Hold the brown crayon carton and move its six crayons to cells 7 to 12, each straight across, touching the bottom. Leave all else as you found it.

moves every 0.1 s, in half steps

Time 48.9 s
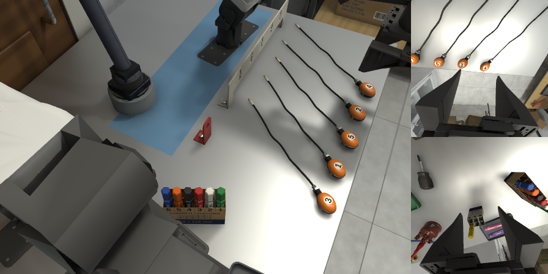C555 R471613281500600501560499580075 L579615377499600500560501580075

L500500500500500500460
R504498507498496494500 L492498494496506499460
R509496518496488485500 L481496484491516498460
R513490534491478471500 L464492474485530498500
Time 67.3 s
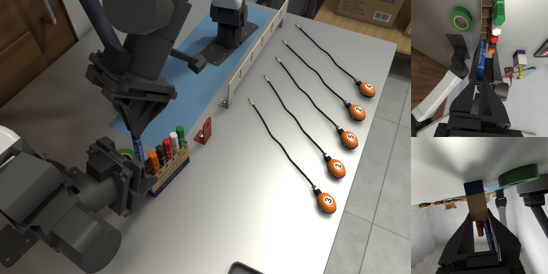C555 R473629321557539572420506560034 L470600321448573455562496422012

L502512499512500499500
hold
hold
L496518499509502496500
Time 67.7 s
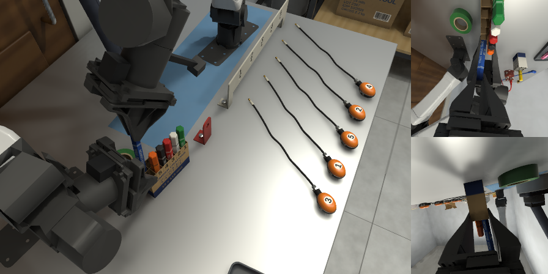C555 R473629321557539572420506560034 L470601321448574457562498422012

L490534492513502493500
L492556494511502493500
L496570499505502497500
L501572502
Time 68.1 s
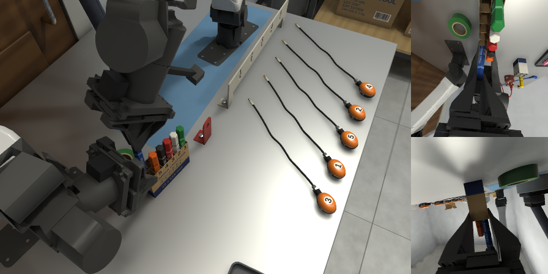C555 R473629321557539572420506560034 L469607320450577460561500421012

L501570504
L501546504
hold
L502518506
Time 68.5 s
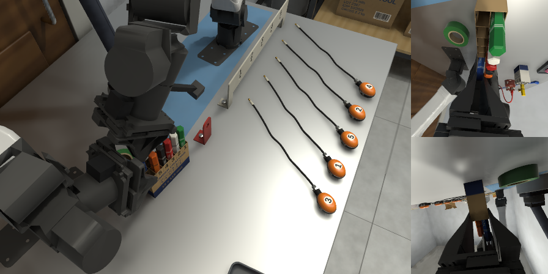C555 R473629321557539572420506560034 L469615320449577461561500421012

hold
hold
L503510505501500498511
hold
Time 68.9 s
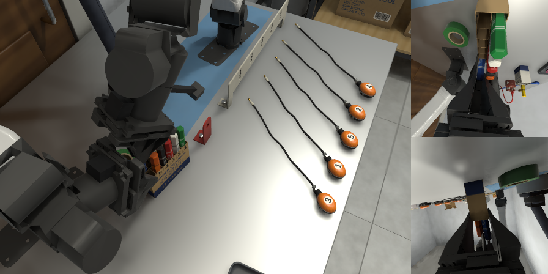C555 R473629321557539572420507560034 L468615320449576461561500421023

hold
hold
L507504502
L504486501499500498500
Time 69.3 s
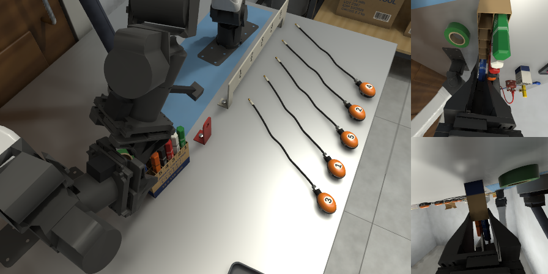C555 R473629321557539572420507560034 L469615320449577461561500421023

L504466501
L518462499503498495500
L530466496504498491500
L541482498506498490500
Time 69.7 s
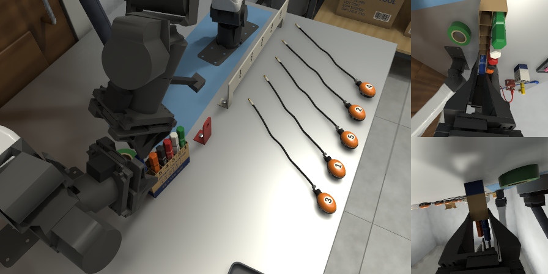C555 R473629321557539572420507560034 L471611320451578462561500421023

L543502499510498489500
L531524500
L515540500
L499542498
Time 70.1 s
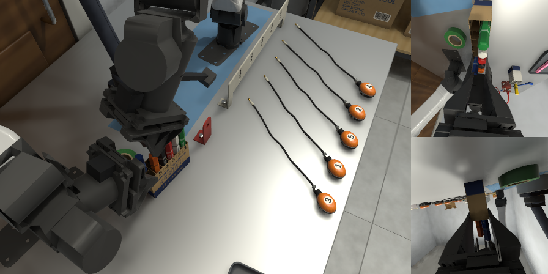C555 R473629321557539572420507560034 L475611321454581464562500421023

L498548499505500497500
L498536499
hold
hold
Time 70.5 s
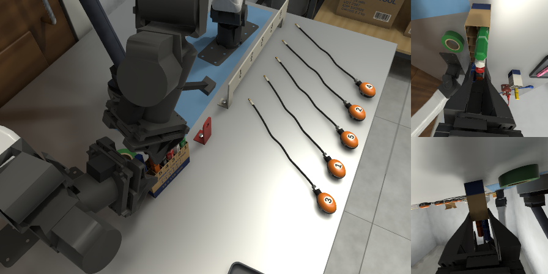C555 R473629321557539572420507560034 L474615320454582465562501421023

hold
L498516501501500498486
hold
hold
L501514502501500498495
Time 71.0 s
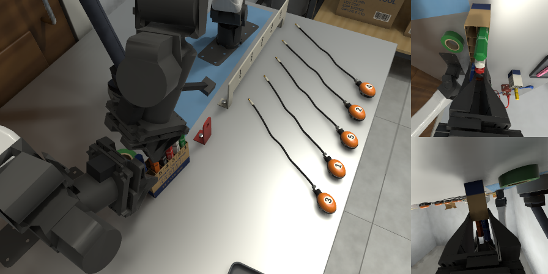C555 R473629321557539572420507560034 L474615320454582465562501421013

hold
L499514502
L498502501502500499504
L500480500
L501452498502502499500
